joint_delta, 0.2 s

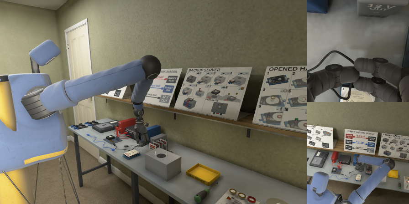R joints 111 26 -127 117 -57 2 -108, 671 -98 49, 5 2 -100, 25 -97 0, 0, tips 0 -9 159, 15 4 161, -15 4 159. Torso joints 622. Base. Camera 142 -1267 621, 47 86 -18, 87 -48 -3

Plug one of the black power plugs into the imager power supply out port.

R489501495489506493488501t500507496i500493496m500497498 B500500500
